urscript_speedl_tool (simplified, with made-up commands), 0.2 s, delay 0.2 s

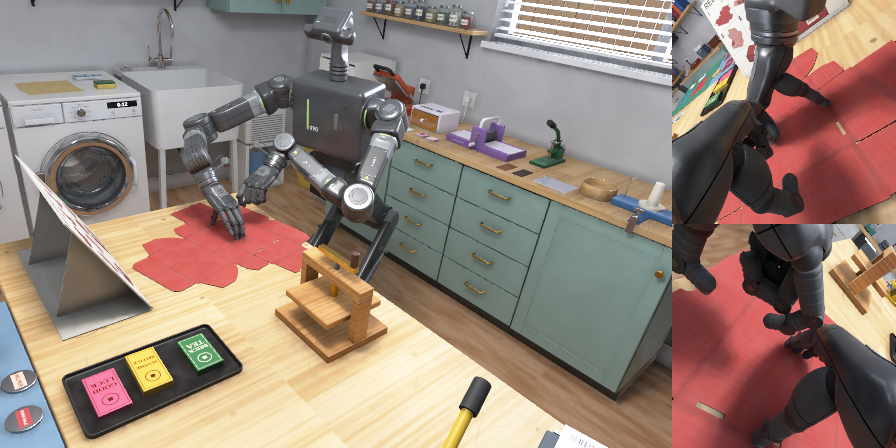R -261 728 1333, 2 100 -4, 84 -4 -55, 96, tips 15 -13 123, 21 106 124, 4 107 125, -13 107 122, -28 104 102. L -202 685 1400, -11 98 -16, 54 19 82, 29, tips 16 -16 107, 16 -78 107, 6 -44 74, -10 -40 66, -21 -39 60. Base. Camera 1522, 4 46 89, 100 -10 0

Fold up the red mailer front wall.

right: speedl(in_tool([0.000, 0.000, 0.000, 0.00, 0.00, 0.00]), a=5)
right: rq_move(18)
right: set_thumb([-0.005, 0.003, 0.005])
right: set_index([0.000, 0.000, 0.000])
right: set_middle([0.000, 0.000, 0.000])
right: set_ring([0.000, 0.000, 0.000])
right: set_little([0.000, 0.000, 0.000])
left: speedl(in_tool([0.002, 0.107, 0.068, 0.06, 0.02, -0.01]), a=5)
left: rq_move(177)
left: set_thumb([0.000, 0.000, 0.000])
left: set_index([0.000, 0.000, 0.000])
left: set_middle([0.000, 0.000, 0.000])
left: set_ring([0.000, 0.000, 0.000])
left: set_little([0.000, 0.000, 0.000])
set_base([0.000, 0.000, 0.00])
